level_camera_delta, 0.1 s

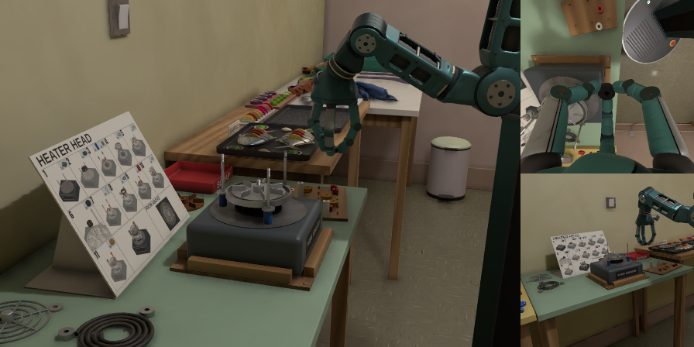R 152 316 1195, 0 100 1, 70 1 -72, 21, tips 0 -20 152, 16 9 152, -16 9 152. Base. Camera 517, 0 30 95, 100 -1 0

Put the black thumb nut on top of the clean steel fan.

R472485469499482499485t500510496i490490493m510490494 B500500500
